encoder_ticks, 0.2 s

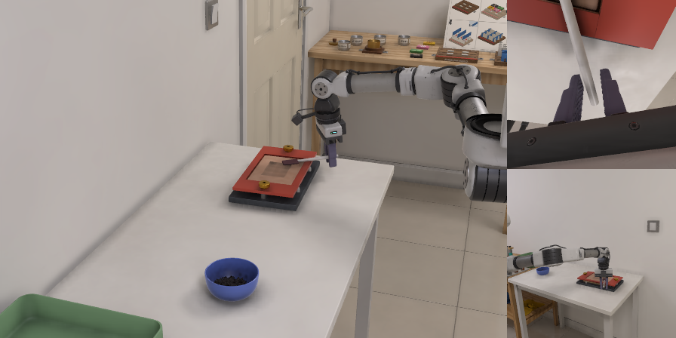R joints 80 103 -103 77 101 -86 -34, 661 -430 47, -10 -6 -99, 47 -88 1, 23. Torso joints 568. Base. Camera 276 1359 825, 30 -86 -41, -95 -33 0
2961,3217,872,2920,3201,1072,1666,23,568,0,0,2048

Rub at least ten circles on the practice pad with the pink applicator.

3102,3131,975,2992,3262,1225,1596,23,569,0,0,2048
